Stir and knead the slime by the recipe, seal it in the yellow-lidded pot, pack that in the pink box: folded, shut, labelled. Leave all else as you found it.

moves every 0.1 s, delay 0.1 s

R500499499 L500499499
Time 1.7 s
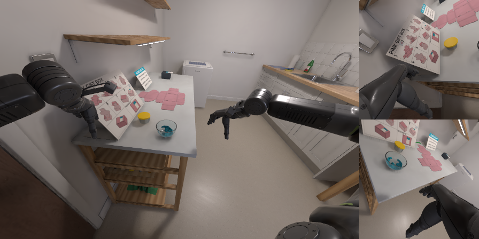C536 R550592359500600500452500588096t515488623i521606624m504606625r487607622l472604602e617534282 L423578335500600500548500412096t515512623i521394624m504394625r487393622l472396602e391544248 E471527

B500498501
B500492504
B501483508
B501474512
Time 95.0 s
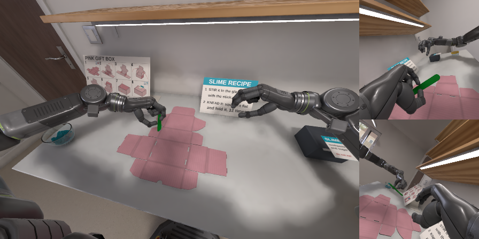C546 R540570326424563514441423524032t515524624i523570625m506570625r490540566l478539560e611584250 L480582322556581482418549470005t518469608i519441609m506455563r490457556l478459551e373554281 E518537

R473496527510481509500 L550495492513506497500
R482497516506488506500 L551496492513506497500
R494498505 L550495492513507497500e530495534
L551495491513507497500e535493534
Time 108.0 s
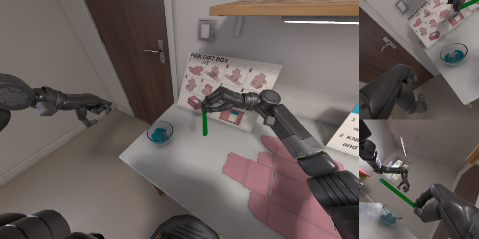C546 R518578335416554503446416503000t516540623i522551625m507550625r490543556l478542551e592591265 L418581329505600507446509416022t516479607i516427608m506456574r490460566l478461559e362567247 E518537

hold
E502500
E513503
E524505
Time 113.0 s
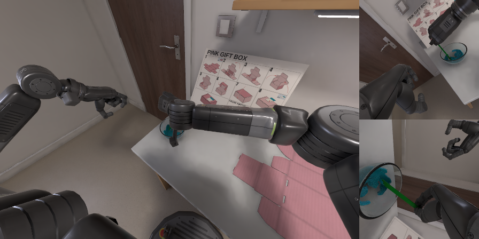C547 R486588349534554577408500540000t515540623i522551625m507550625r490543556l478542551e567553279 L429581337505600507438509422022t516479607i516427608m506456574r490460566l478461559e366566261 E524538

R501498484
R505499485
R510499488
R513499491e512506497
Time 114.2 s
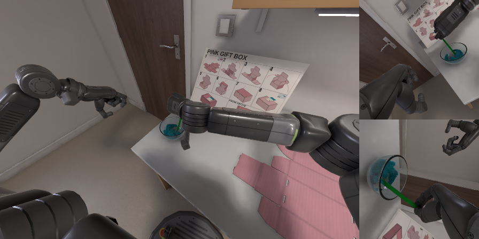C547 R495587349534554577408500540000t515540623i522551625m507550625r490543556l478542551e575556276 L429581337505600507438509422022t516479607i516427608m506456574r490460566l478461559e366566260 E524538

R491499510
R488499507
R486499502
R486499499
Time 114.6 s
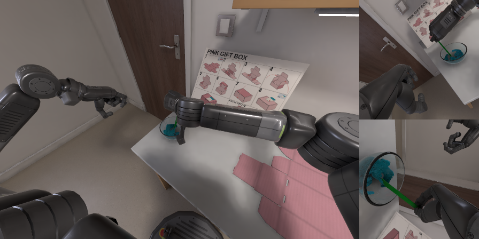C547 R491587352534555577408500540000t515540623i522551625m507550625r490543556l478542551e570557278 L429581337505600507438509422022t516479607i516427608m506456574r490460566l478461559e366566260 E524538

R487499494
R489499490
R492499486
R497498485
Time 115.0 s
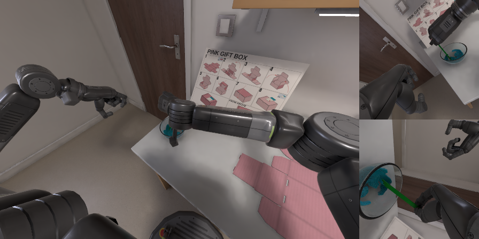C547 R486587349533555577408500540000t515540623i522551625m507550625r490543556l478542551e567557279 L429581337505600507438509422022t516479607i516427608m506456574r490460566l478461559e366566260 E524538

R502498484e503497499
R506499485e506496498
R510499487
R512500490
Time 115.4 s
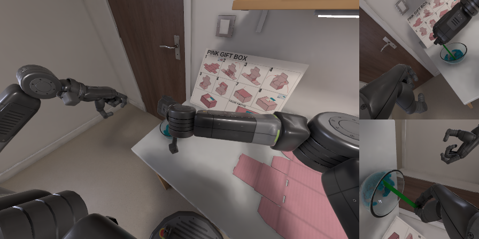C547 R488588344533554577408500540000t515540623i522551625m507550625r490543556l478542551e570557278 L429581337505600507438509422022t516479607i516427608m506456574r490460566l478461559e366566261 E524538

R515499495
R515499500
R515498505
R512499508
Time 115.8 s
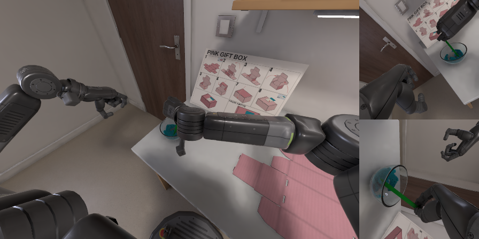C547 R493588343533554577408500540000t515540623i522551625m507550625r490543556l478542551e575557276 L429581337505600507438509422022t516479607i516427608m506456574r490460566l478461559e366566261 E524538

R509499511
R505499512
R503499508
hold
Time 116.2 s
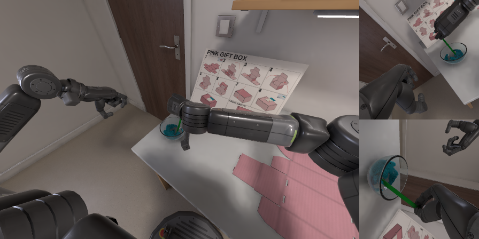C547 R496588348534555577408500540000t515540623i522551625m507550625r490543556l478542551e576557276 L429581337505600507438509422022t516479607i516427608m506456574r490460566l478461559e366566260 E524538

hold
hold
R497499503
R494499507
R490498508
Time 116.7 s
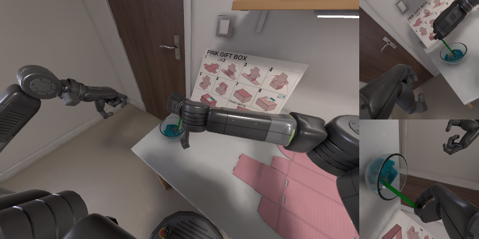C547 R494588350533554577408500540000t515540623i522551625m507550625r490543556l478542551e574557277 L429581337505600507438509422022t516479607i516427608m506456574r490460566l478461559e366566261 E524538

R488498506
R486498502
R486499498
R487499494
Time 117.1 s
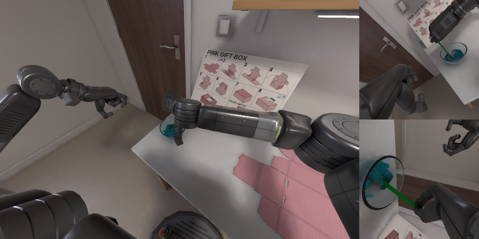C547 R489588351534555577408500540000t515540623i522551625m507550625r490543556l478542551e569557278 L429581337505600507438509422022t516479607i516427608m506456574r490460566l478461559e366566260 E524538

R490499491
R493499487e495497502
R496499485
R501499484
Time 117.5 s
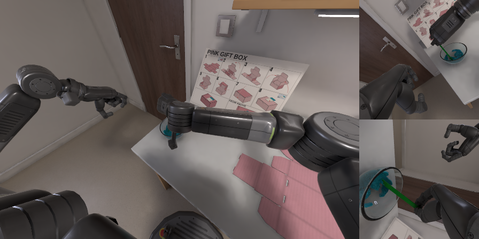C547 R485587347534554577408500540000t515540623i522551625m507550625r490543556l478542551e567556279 L429581336505600507438509422022t516479607i516427608m506456574r490460566l478461559e366566260 E524538

R505498485
R510499488
R513499491
R515499495
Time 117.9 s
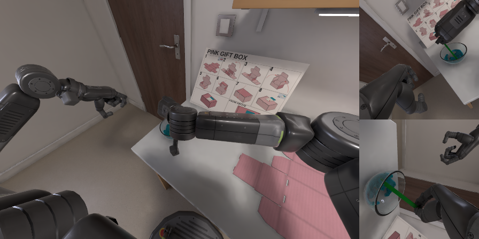C547 R489587342533554577408500540000t515540623i522551625m507550625r490543556l478542551e571557278 L429581337505600507438509422022t516479607i516427608m506456574r490460566l478461559e366566261 E524538

R515499499
R514499504
R512499508
R509499511t500526488
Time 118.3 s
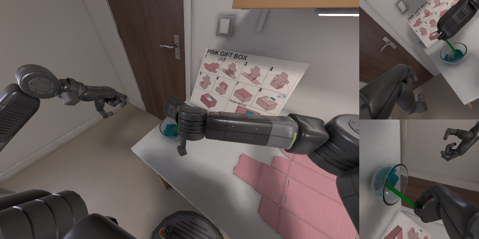C547 R494587343533554577408500540000t515540623i522551625m507550625r490543556l478542551e575557276 L429581337505600507438509422022t516479607i516427608m506456574r490460566l478461559e366566260 E524538

R505499513
R500499513
R495499513
R491499510
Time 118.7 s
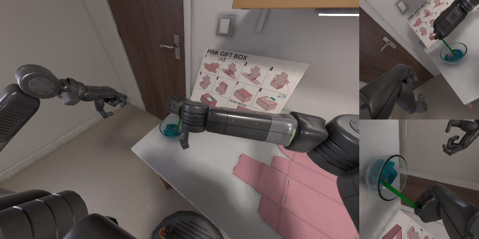C547 R494587349534554577408500540000t514540623i522551625m507550625r490543556l478542551e574557277 L429581337505600507438509422022t516479607i516427608m506456574r490460566l478461559e366566260 E524538

R489499507
R487498502e485496504
R486498498
R487498494
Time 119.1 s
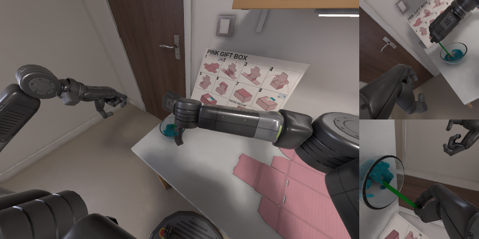C547 R489587351534554577408500540000t514540623i522551625m507550625r490543556l478542551e569556278 L429581337505600507438509422022t516479607i516427608m506456574r490460566l478461559e366566260 E524538

R489500490
R492499487
R496499485
R502498485
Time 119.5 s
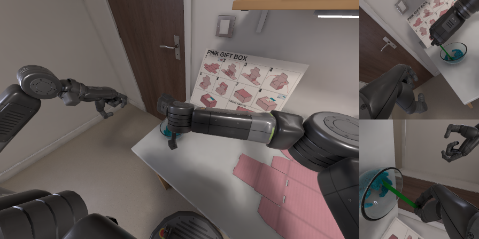C547 R485588347533554577408500540000t514540623i522551625m507550625r490543556l478542551e567557279 L429581337505600507438509422022t516479607i516427608m506456574r490460566l478461559e366566260 E524538

R506499485
R510499487
R512499491
R515499496
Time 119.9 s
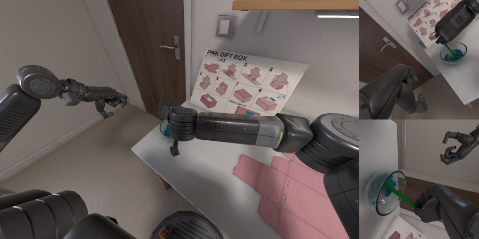C547 R489588342533554577408500540000t514540623i522551625m507550625r490543556l478542551e571557278 L429581337505600507438509422022t516479607i516427608m506456574r490460566l478461559e366566261 E524538

R515499500
R514499504
R512498508
R509499511
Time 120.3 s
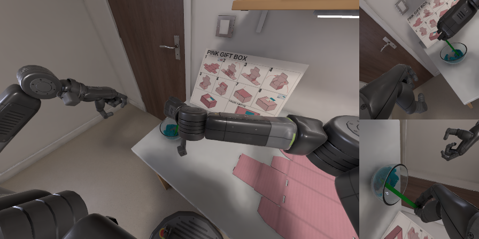C547 R494588344533554577408500540000t514540623i522551625m507550625r490543556l478542551e576557276 L429581337505600507438509422022t516479607i516427608m506456574r490460566l478461559e366566261 E524538

R505499512e499496501
R500499513
R496498513
R491498510
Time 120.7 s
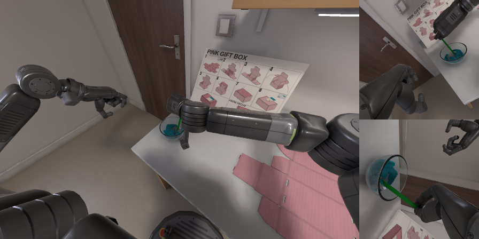C547 R495587349534555577408500540000t514540623i522551625m507550625r490543556l478542551e575556276 L429581337505600507438509422022t516479607i516427608m506456574r490460566l478461559e366566260 E524538

R489499507
R486499502
R486499498
R487499494
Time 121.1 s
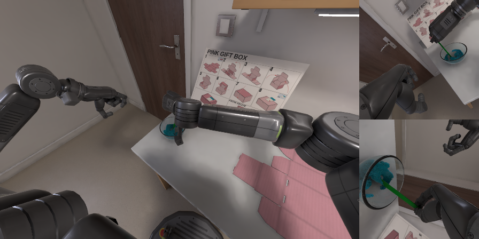C547 R489587351534554577408500540000t514540623i522551625m507550625r490543556l478542551e569556278 L429581337505600507438509422022t516479607i516427608m506456574r490460566l478461559e366566260 E524538

R489499490
R492499487
R496498485
R502499484
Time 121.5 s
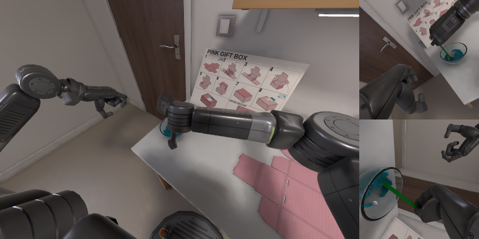C547 R485587348534554577408500540000t514540623i522551625m507550625r490543556l478542551e567557279 L429581337505600507438509422022t516479607i516427608m506456574r490460566l478461559e366566260 E524538

R506499485
R510499488
R512499491e511496497
R515499495
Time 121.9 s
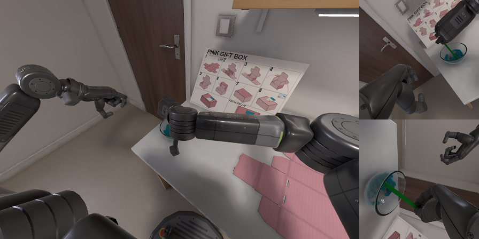C547 R489587342533554577408500540000t514540623i522551625m507550625r490543556l478542551e571557278 L429581337505600507438509422022t516479607i516427608m506456574r490460566l478461559e366566261 E524538

R515499499
R514499504
R512499508
R509499512
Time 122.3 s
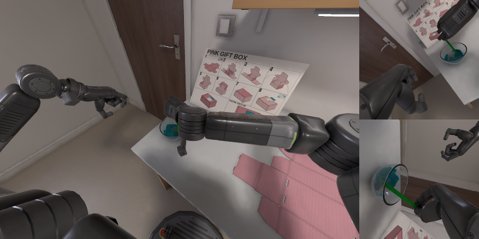C547 R494587344533554577408500540000t514540623i522551625m507550625r490543556l478542551e576556276 L429581337505600507438509422022t516479607i516427608m506456574r490460566l478461559e366566261 E524538

R505499513
R500499513
R495498512
R491498510
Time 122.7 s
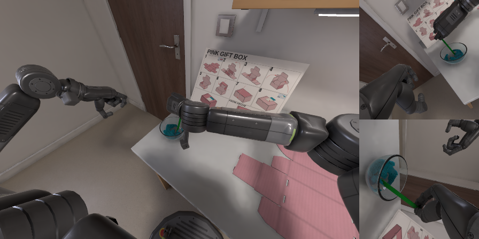C547 R494587349534555577408500540000t514540623i522551625m507550625r490543556l478542551e574556277 L429581337505600507438509422022t516479607i516427608m506456574r490460566l478461559e366566260 E524538

R489499507
R487499503
R486499498
R487498493
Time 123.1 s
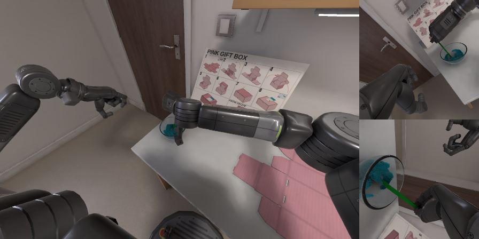C547 R489587351534554577408500540000t514540623i522551625m507550625r490543556l478542551e569557278 L429581337505600507438509422022t516479607i516427608m506456574r490460566l478461559e366566260 E524538

R489499490
R492499487
R496499485e499497500
R502499485
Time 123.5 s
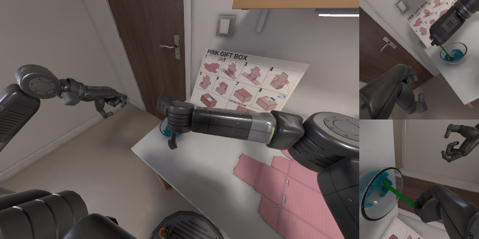C547 R485587347533554577408500540000t514540623i522551625m507550625r490543556l478542551e567557279 L429581337505600507438509422022t516479607i516427608m506456574r490460566l478461559e366566260 E524538

R506499485
R510499488
R512498491
R515499495
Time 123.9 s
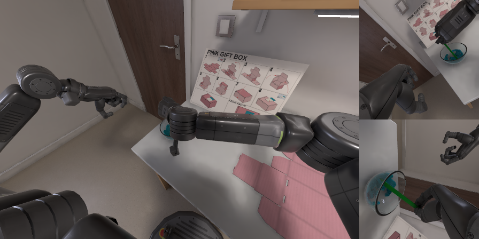C547 R489587342533554577408500540000t514540623i522551625m507550625r490543556l478542551e571557278 L429581337505600507438509422022t516479607i516427608m506456574r490460566l478461559e366566261 E524538

R515499499
R514499504
R512499508
R509499511t502526487
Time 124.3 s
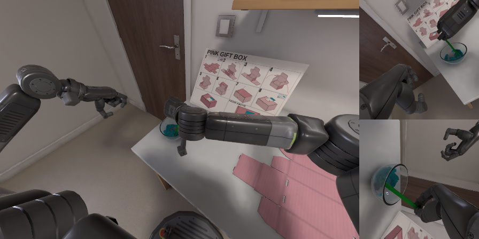C547 R494587344533554577408500540000t514540623i522551625m507550625r490543556l478542551e576557276 L429581337505600507438509422022t516479607i516427608m506456574r490460566l478461559e366566261 E524538

R506499512
R502499508
hold
R500498499
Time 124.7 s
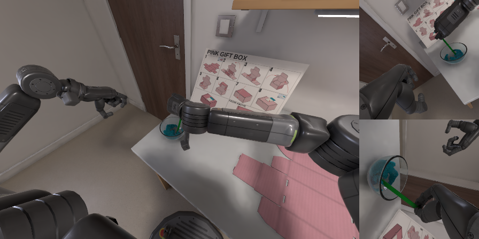C547 R495587347534555577408500540000t515540623i522551625m507550625r490543556l478542551e576557276 L429581337505600507438509422022t516479607i516427608m506456574r490460566l478461559e366566260 E524538

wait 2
R501499499
R499499502
R497499507
R493499510
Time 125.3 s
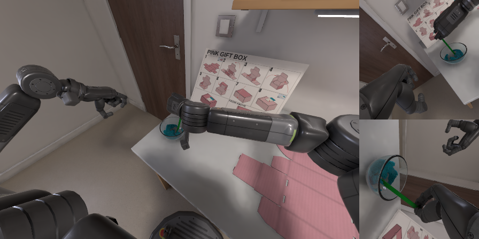C547 R495587349534554577408500540000t515540623i522551625m507550625r490543556l478542551e575557276 L429581337505600507438509422022t516479607i516427608m506456574r490460566l478461559e366566261 E524538

R490499509
R488499505
R486499500e485497505
R487499496
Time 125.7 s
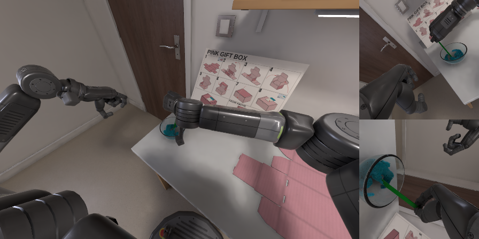C547 R490587351534554577408500540000t515540623i522551625m507550625r490543556l478542551e569556278 L429581337505600507438509422022t516479607i516427608m506456574r490460566l478461559e366566260 E524538

R488499492
R491498488
R494498485
R499498485
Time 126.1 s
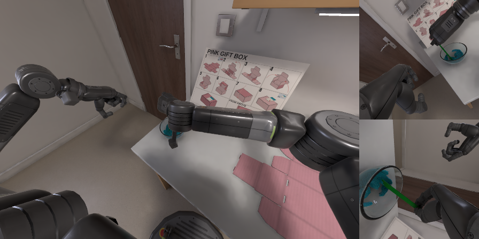C547 R486587347533554577408500540000t515540623i522551625m507550625r490543556l478542551e567556279 L429581336505600507438509422022t516479607i516427608m506456574r490460566l478461559e366566260 E524538

R503499485
R508499487
R511499489
R514499493
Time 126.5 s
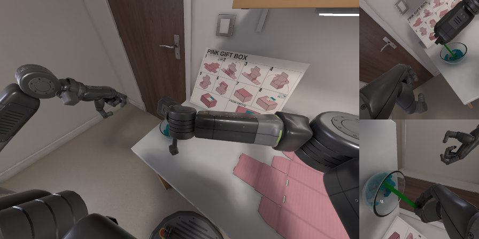C547 R488587342533554577408500540000t515540623i522551625m507550625r490543556l478542551e571556278 L429581337505600507438509422022t516479607i516427608m506456574r490460566l478461559e366566260 E524538

R515499497
R511496501
R504490504
R499485507
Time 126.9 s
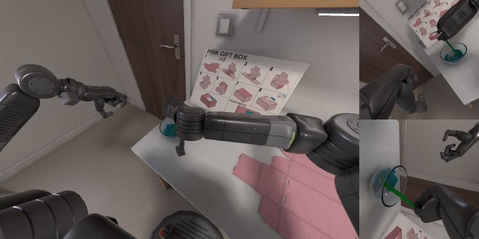C547 R492585343533554577408500540000t515540623i522551625m507550625r490543556l478542551e574556277 L429581337505600507438509422022t516479607i516427608m506456574r490460566l478461559e366566260 E524538

R497483507e493486502
R497480506
R498476504
R499473502
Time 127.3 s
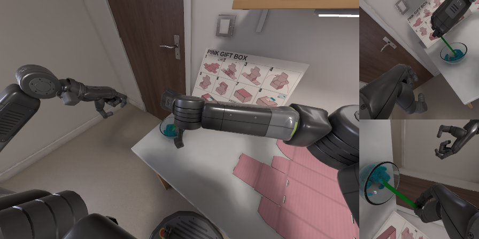C547 R491578346533554577408500540000t515540623i522551625m507550625r490543556l478542551e572550277 L429581337505600507438509422022t516479607i516427608m506456574r490460566l478461559e366566260 E524538

R499472502e495479500
R499477501e496478499
R500488500
hold
